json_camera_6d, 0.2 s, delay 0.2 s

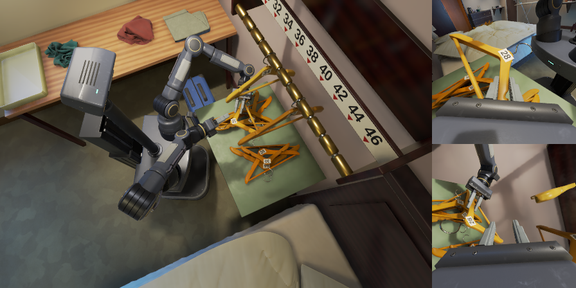R 40 -121 941, 78 -48 40, 34 -21 -92, 38. L 127 -184 1142, -19 98 9, -91 -21 34, 21. Base. Camera 1966, -4 -32 -95
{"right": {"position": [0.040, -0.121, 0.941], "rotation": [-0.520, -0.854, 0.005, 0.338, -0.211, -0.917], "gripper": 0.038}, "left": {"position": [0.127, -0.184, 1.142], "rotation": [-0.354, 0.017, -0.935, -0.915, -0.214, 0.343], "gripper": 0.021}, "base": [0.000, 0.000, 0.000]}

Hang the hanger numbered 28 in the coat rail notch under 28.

{"right": {"position": [0.029, -0.109, 0.996], "rotation": [-0.661, -0.712, 0.238, 0.168, -0.450, -0.877], "gripper": 0.038}, "left": {"position": [0.129, -0.179, 1.131], "rotation": [-0.517, -0.081, -0.852, -0.755, -0.425, 0.499], "gripper": 0.000}, "base": [0.000, 0.000, 0.000]}
